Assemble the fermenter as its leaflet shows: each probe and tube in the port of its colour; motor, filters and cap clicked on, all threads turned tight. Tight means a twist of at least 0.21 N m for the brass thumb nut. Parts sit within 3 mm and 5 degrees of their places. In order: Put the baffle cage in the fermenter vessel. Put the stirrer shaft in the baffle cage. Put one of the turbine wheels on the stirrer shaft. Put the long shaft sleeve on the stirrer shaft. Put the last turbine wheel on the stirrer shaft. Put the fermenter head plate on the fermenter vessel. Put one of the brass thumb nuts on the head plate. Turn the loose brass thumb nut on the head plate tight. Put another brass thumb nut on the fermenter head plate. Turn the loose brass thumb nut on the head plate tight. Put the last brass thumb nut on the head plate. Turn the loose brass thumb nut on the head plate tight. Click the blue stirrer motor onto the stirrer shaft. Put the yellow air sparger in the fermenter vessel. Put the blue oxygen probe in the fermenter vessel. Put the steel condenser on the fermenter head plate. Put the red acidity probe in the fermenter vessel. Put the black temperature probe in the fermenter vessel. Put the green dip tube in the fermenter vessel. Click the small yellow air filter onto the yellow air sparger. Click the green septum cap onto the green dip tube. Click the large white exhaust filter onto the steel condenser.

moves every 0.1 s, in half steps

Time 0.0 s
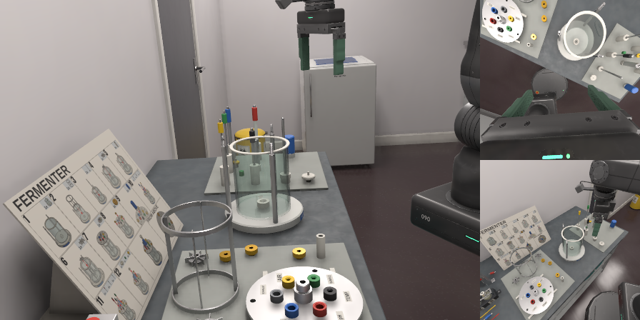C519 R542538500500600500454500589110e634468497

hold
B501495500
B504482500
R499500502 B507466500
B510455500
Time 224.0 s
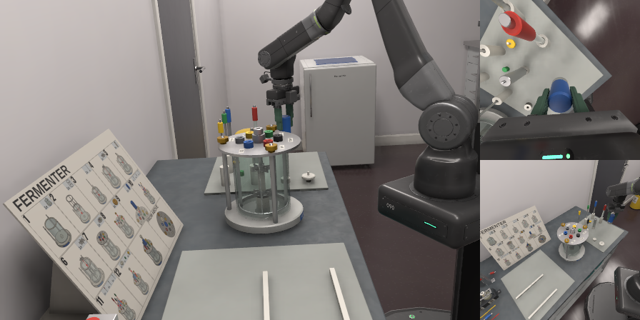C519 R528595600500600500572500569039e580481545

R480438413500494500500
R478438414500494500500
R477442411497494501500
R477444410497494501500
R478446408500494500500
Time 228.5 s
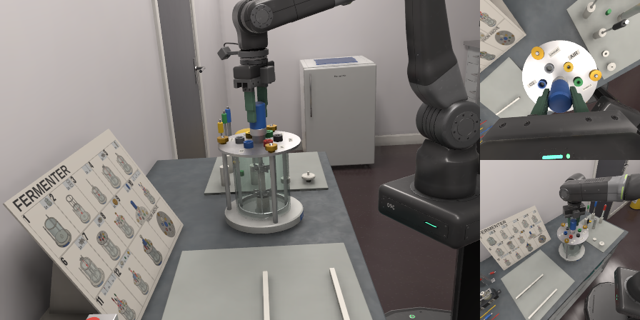C519 R505564508500600500555500584039e592473510

R504540500
hold
R504540500499500497500
hold
hold
R504528500
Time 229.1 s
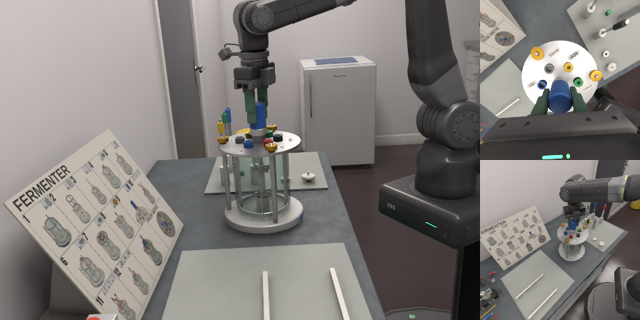C519 R505565508499600500555500584039e592473510

R504520501
R504510501
R504500500
R504494500
R504490500
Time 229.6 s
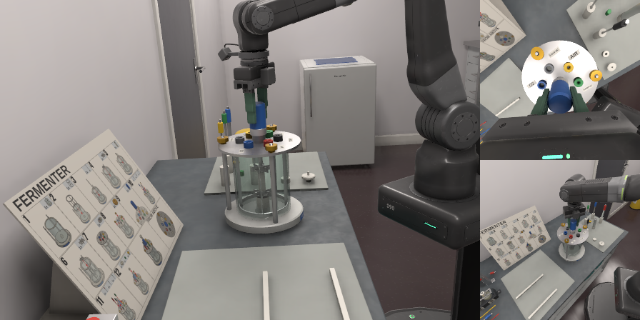C519 R505565508499600500555500584039e592473510

R504488501
hold
hold
R504492501
R504496501
hold
hold
R504498500499500497516
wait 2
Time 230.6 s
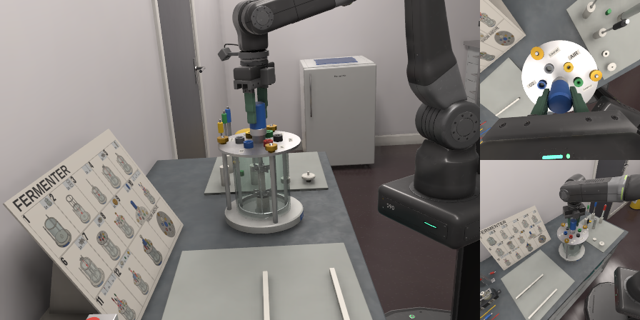C519 R505565508500600500555500584046e592473510

hold
R502500501
hold
hold
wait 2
R503482499
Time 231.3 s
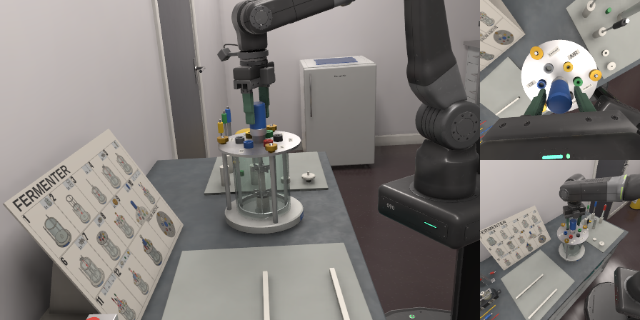C519 R505565508501600500555500584055e592473510

R503462499
R502436501
R501420503500500500481
R498426512
R491446524
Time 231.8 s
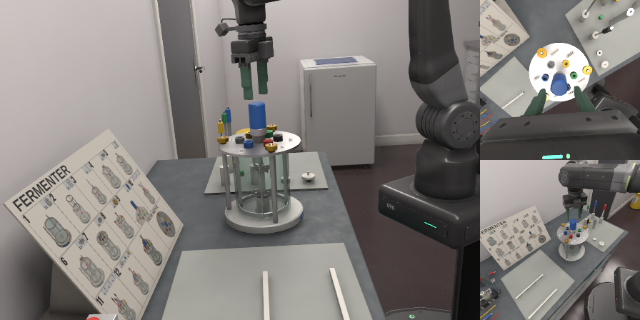C519 R505549509501600500555500584051e596472511

R477476549
R464502570
R458520585
R457528588
R459534589
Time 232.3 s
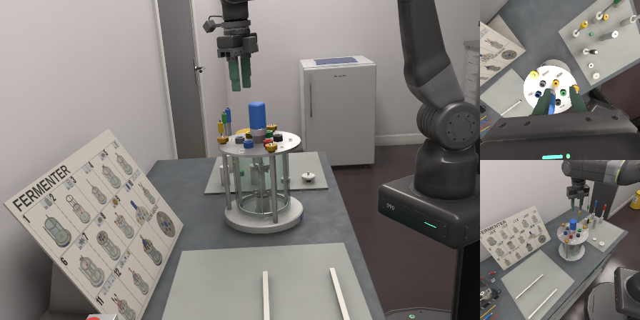C519 R496549528501600499555500584036e586475515

R460538587501502503500
R460540587
R460538585
R463536578
R468532567
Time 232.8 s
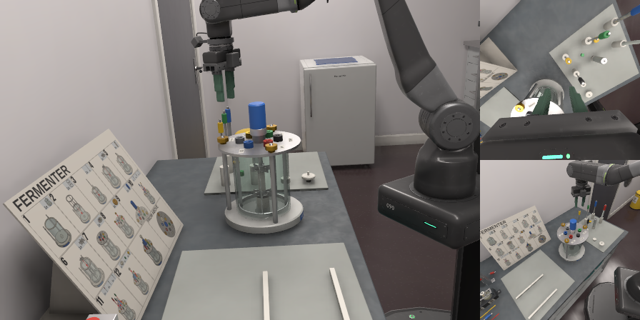C519 R485560551500600499556500583036e571482524

R475524554
R481518542
R489512528
R493506517
hold
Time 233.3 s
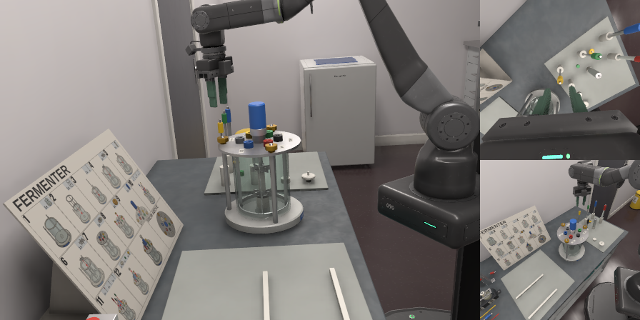C519 R479565562500600500556500583036e564487528

hold
R503498499
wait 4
R503498497
hold
hold
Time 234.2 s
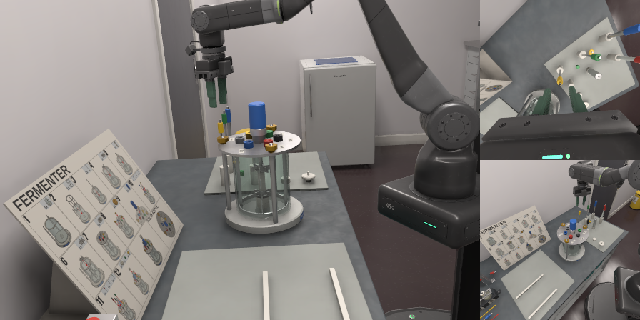C519 R479565562500600500556500583036e563487528

hold
R503514499
R503530499
R503552499
R504562500
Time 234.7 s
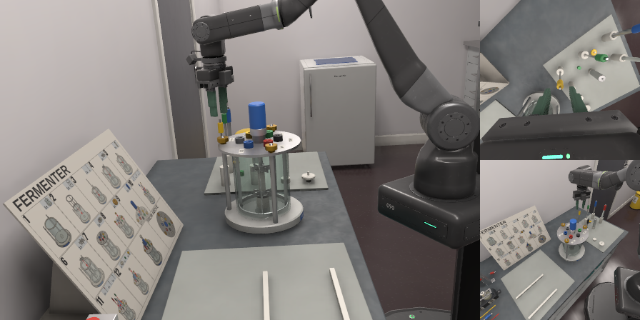C519 R479574562500600500556500583036e562488529

R504554500
R503538499
R503524499
R503512499
R504504500
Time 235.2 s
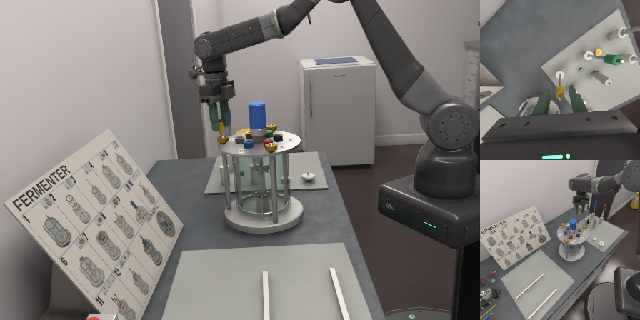C519 R479582562500600500556500583036e559490529

hold
hold
R503496499500500500464
hold
hold
hold
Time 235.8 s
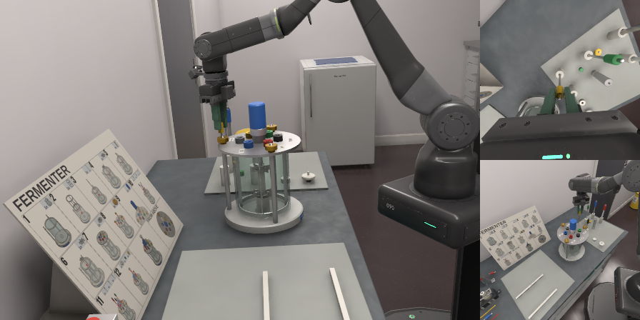C519 R479582562500600500556500583015e559490529

hold
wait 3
R503480499
R503458499
R503428499
R503404499
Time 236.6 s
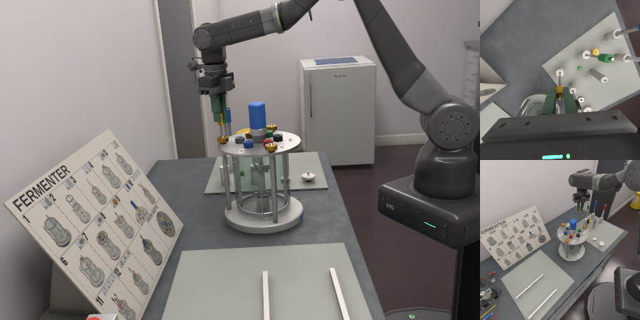C519 R479574562500600500556500583014e562488529

R505392491500506500500
R512394479500512500500
R522406461500522500500
R530416445500532500500
R534426436500538500500
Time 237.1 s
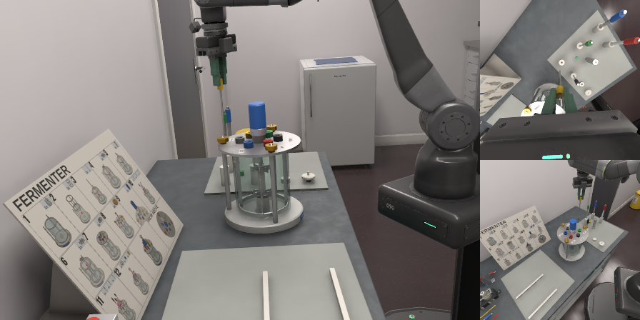C519 R483547554500600500568500573014e571482524

R534430434500540500500
R534438434500538500500
R536444435498538499500
R537450433498538499500
R537454433500538500500
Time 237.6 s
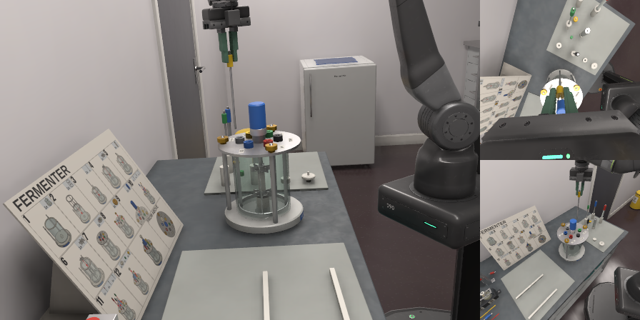C519 R492531536500600500590500544014e582476518

R536464430500538500500
R536472430498538499500
R532484440498532499500
R527494453500524500500
R517506472500514500500
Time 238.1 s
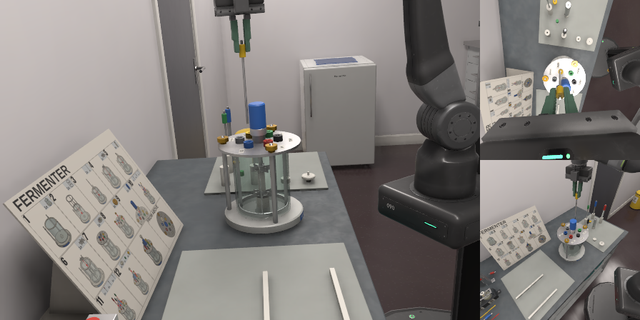C519 R500526520500600500599500514014e592473513

R507512488500506500500
R503508497
R503502499
hold
hold
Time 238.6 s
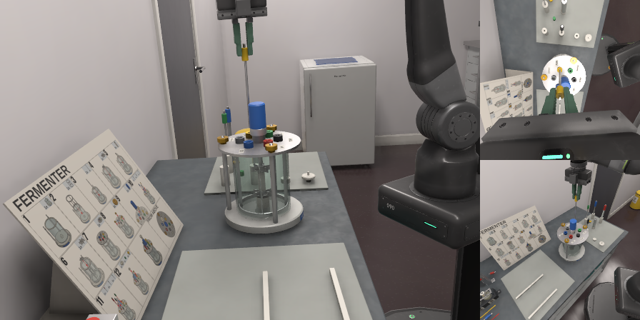C519 R500527518500600500599500512014e593472513

R502506501
R502514501
R502518501
R502518501
R503526499
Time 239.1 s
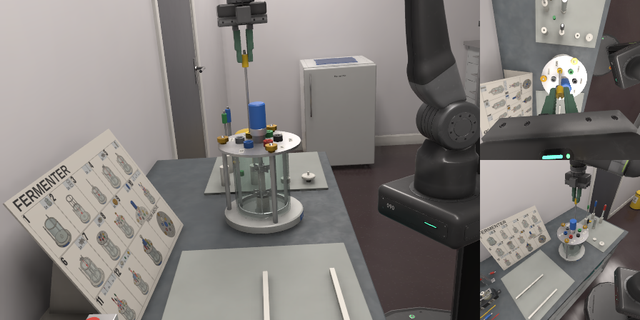C519 R500532518500600500599500512014e593472513

R503540499
R503560499
R502576501
R502582501
R503584499
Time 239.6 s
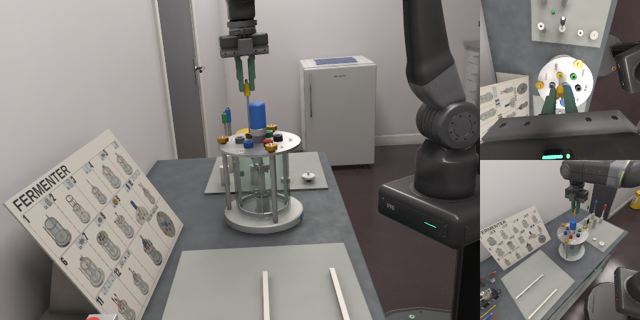C519 R500550518500600500599500512014e591473513

R503584499
R503582499
R503568499
R503552499
R504536500
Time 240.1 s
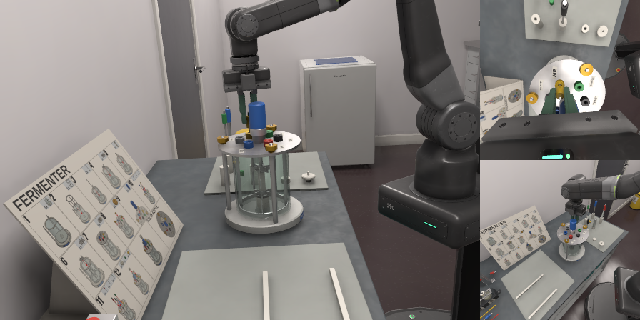C519 R500568518500600500599500512014e586475512

R504522500
R503510499
hold
hold
R503500499498502499511
hold
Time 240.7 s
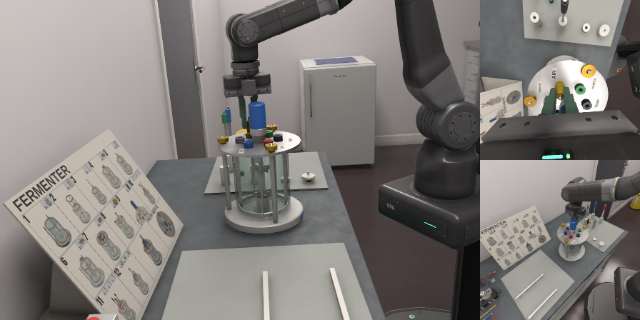C519 R500571518500600500599500511014e585475512

R503500499500500500500
hold
hold
hold
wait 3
R502482501
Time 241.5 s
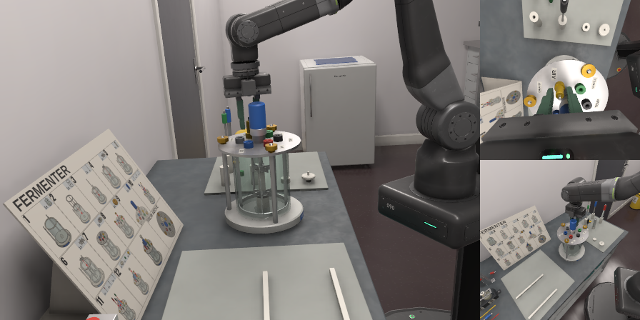C519 R500572518500600500599500511025e585475512

R502462501
R502436501
R502420505500498500513
R498430527500492500500
R492454553500486500500
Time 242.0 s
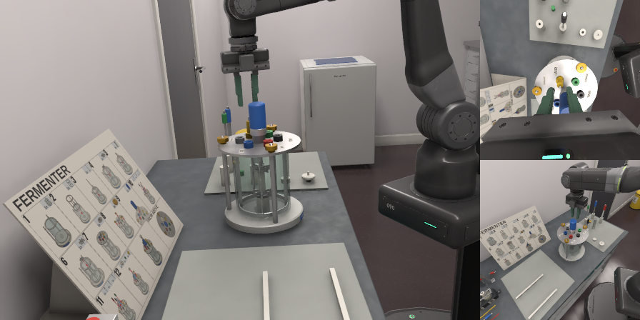C519 R500556521500600500599500514025e589474513

R487480578500480500500
R485498595500474500500
R484506601500472500500
R484506603502472501500
R482508600502472501500
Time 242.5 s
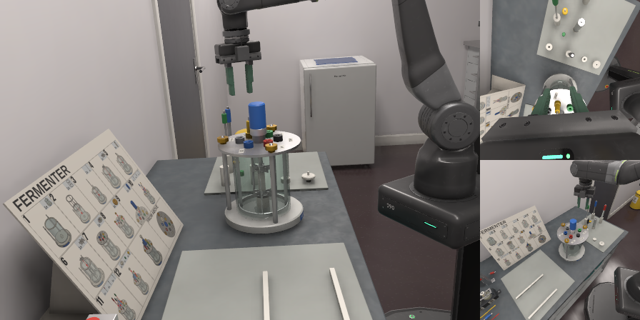C519 R496554545500600499593500536038e583476521

R483514599500472500500
R483518599500474500500
R485518599502474501500
R485518599502472501500
R485518599502472501500
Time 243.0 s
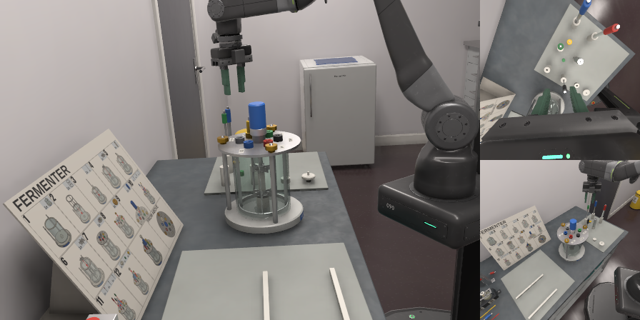C519 R491559570501600499582500557038e571482532

R483518599502474501500
R483518599502474501500
R484518597500472500500
R485518595500474500500
R487516589502476501500
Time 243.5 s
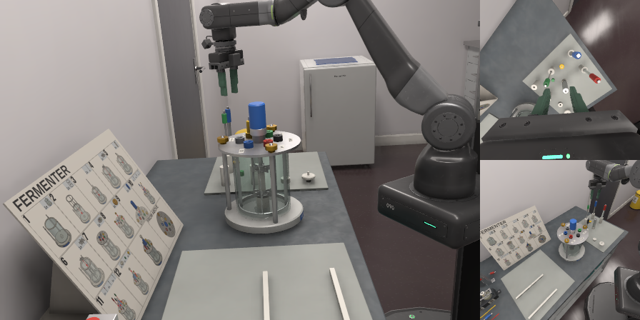C519 R486564597501600499565500576038e560493546

R489514577501478503500
R491510561501482503500
R492508548502488501500
R497504531500492500500
R499502519500494500500
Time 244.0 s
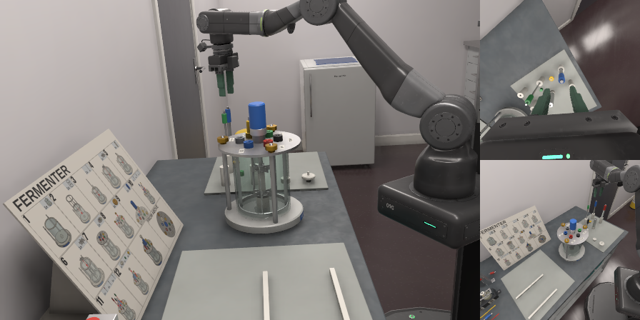C519 R483568616500600499551500586038e554503556

R501500509
hold
hold
hold
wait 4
R501514496
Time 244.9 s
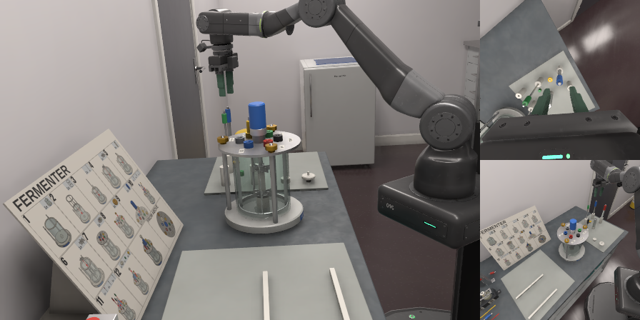C519 R483568617500600500550500586038e553504557

R501534496
R501554498
R503566499
R503560499
R503542499
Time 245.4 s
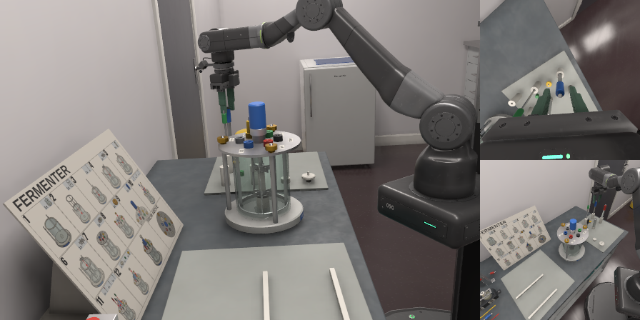C519 R483582617500600500550500586038e552505558

R503524499
R503514499
hold
hold
R503498499500500500474
hold
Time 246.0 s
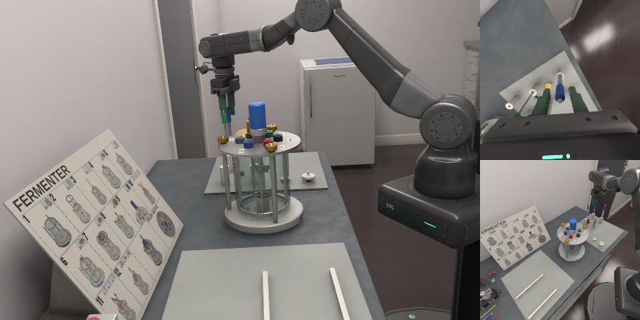C519 R483586617500600500550500586038e551506558

hold
hold
hold
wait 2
R503498499502500501493
R503498499502500501504
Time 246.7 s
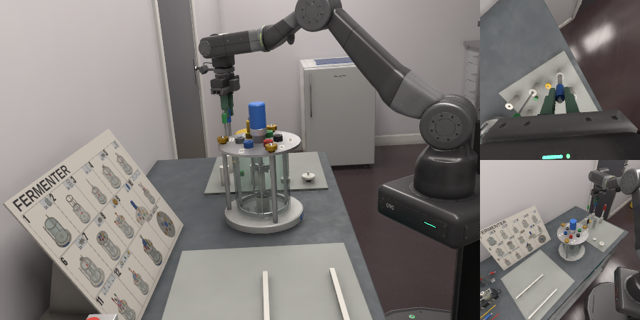C519 R483586617500600500550500586017e551506558

hold
hold
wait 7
R503480499
R503458499
R503428499
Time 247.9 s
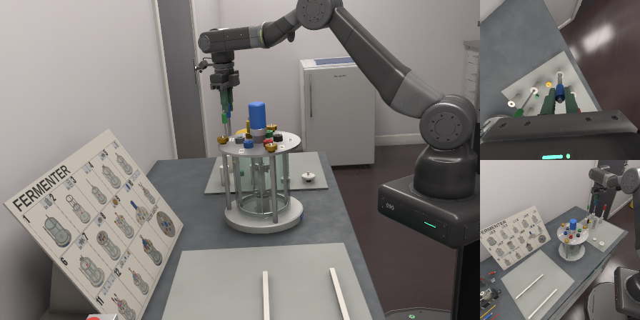C519 R483581617500600500550500586017e552505557

R503406497
R505396493500498500500
R506398485500496500500
R517414457500488500500
R530434428500480500500
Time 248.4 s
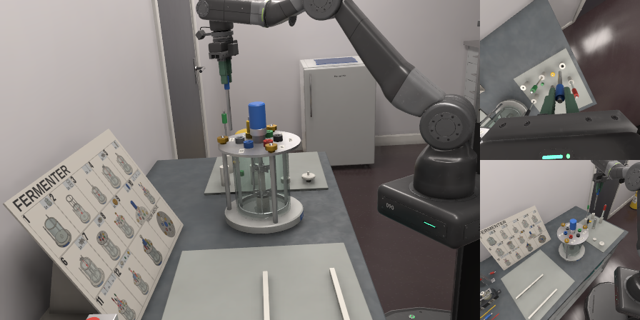C519 R485556610500600500545500589017e556499553

R535450411500476500500
R531460403500474500500
R526464401498472499500
R519462400498472499500
R513462400500472500500
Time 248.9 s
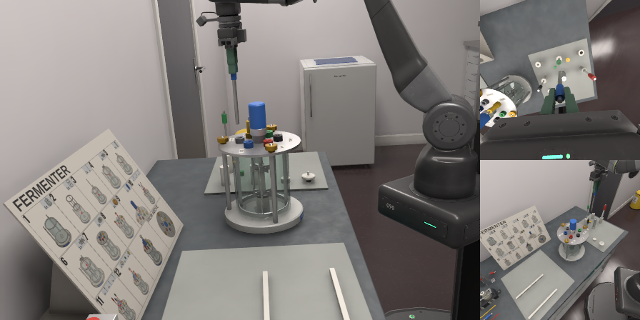C519 R491545584500600500521500598017e570484538

R509464399500472500500
R506468397500472500500
R502470396498472499500
R500472395498472499500
R500472395500472500500
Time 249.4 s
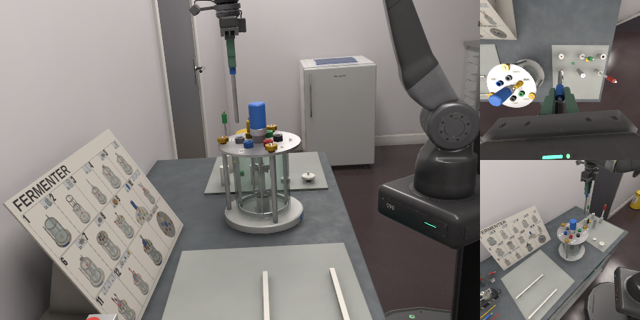C519 R491538559500600500497500600017e578478525

R500472395499472502500
R500470395499470502500
R502472396500470500500
R501474393498472499500
R501476393498472499500
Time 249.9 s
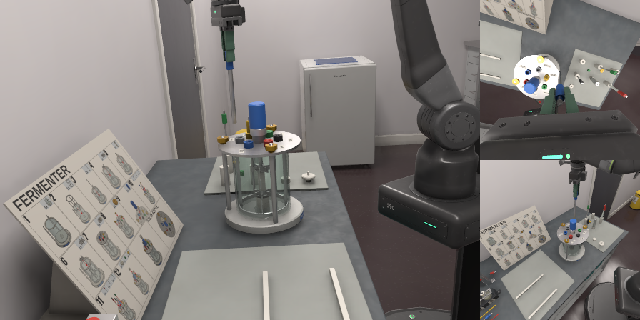C519 R490531528500600500468500595017e582476516

R505478394500470500500
R516480399500470500500
R526480405499470502500
R536484419497472501500
R539490438498476499500
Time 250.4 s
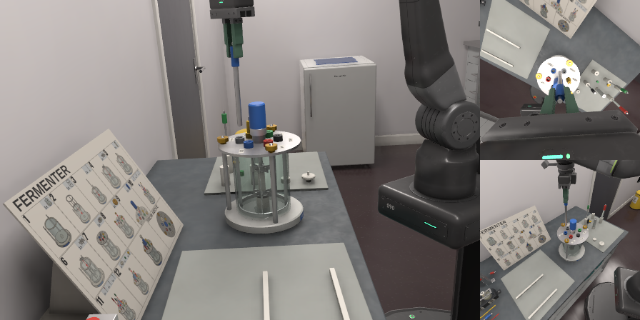C519 R495526504500600500445499584017e588474509

R530508460500484500500
R519526479500492500500
R509526493500496500500
R504518500
R502508501
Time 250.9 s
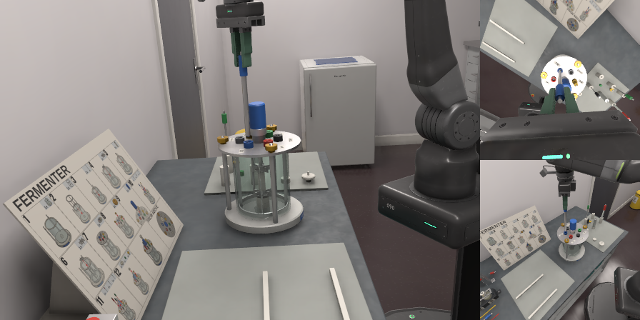C519 R499531499500600500438500579017e591473508

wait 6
R504500501
hold
R502498501
hold
R502500501
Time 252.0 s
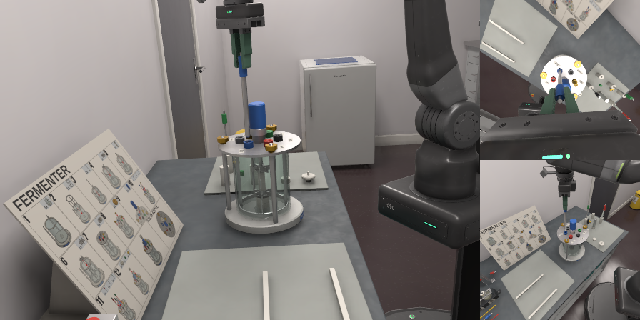C519 R499532499500600500438500579017e591473508

R502506501
R502512501498500499500
R502516501
R504520501
R504532500
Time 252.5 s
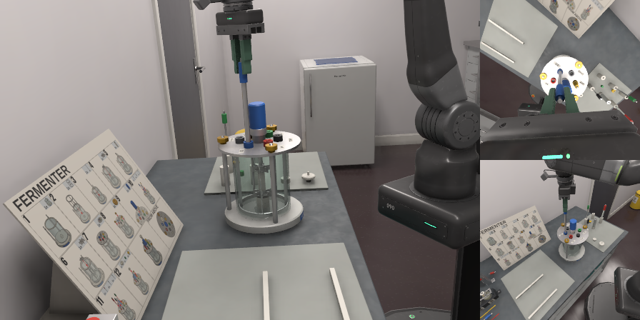C519 R499536499500600500438500579017e591473508

R503548499
R503566499
R502580501
R502586501
R502584501
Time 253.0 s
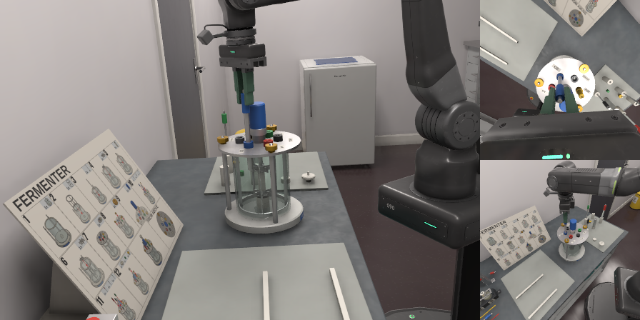C519 R499552499500600500438500579017e588474507

R504572500
R504558500
R502538501
R502524501
R502512501
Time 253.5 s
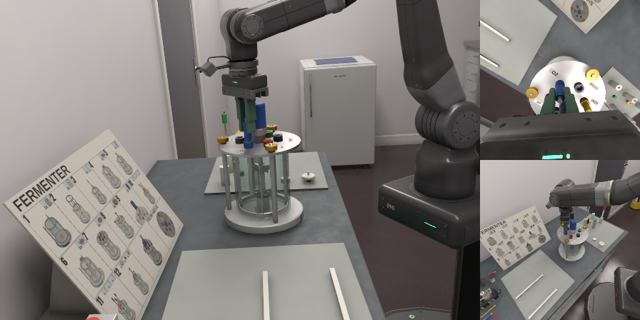C519 R499569499500600500438500579017e585476506

hold
hold
R503500499500500500510
R503500499500500500509
hold
hold
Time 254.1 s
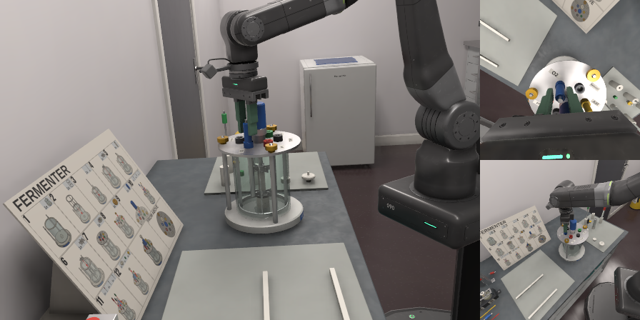C519 R499570499500600500438500579026e584476506

hold
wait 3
R502480501
R502460501
R504432501
R503412503500502500519
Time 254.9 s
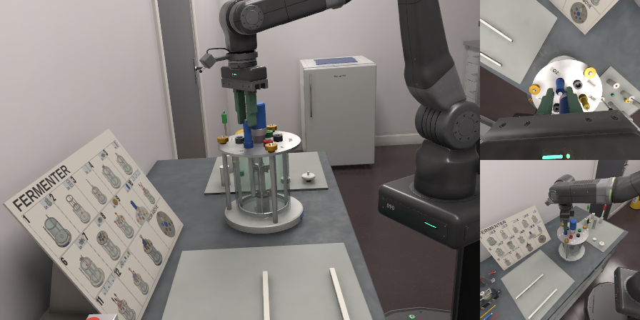C519 R499564499500600500438501579026e587475507

R504414519500506500500
R502434539500512500500
R502462567500522500500
R503486591500532500500
R505504603500534500500
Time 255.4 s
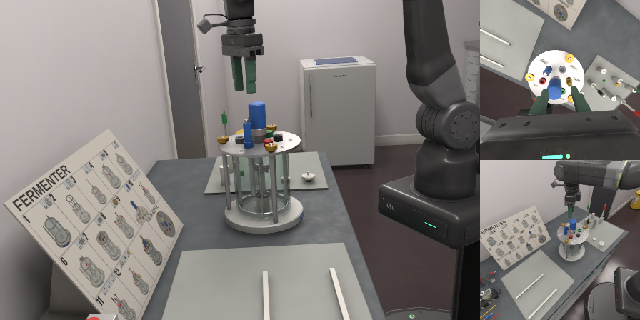C519 R499547509500600499449501586045e591473511

R507516604502534501500
R507528599502534501500
R506540595500534500500
R505548592500534500500
R506552590502532501500
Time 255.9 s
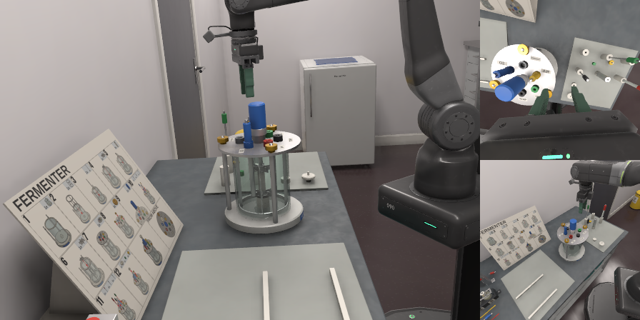C519 R500555537500600499479501598045e588474518

R506552588502532501500
R508554589503532499500
R506554588501532498500
R507554586500530500500
R507554586502530501500
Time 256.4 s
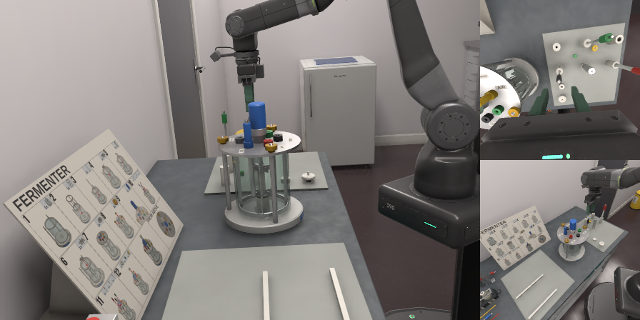C519 R502571563501600499512501599045e580478527

R508554585502530501500
R506550578502528501500
R505542569502526501500
R504534555502520501500
R505526543500516500500
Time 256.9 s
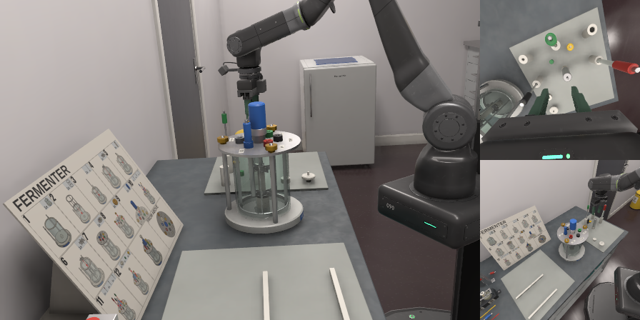C519 R503584583500600500536500593045e572483537

R504518527500510500500
R502510516502506501500
hold
R502500501
hold
hold
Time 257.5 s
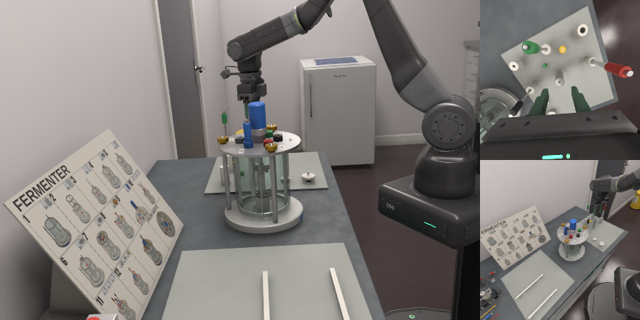C519 R503587588500600500541500591045e570485540

R503514499
R503534499
R501558498
R501570498
R503562497
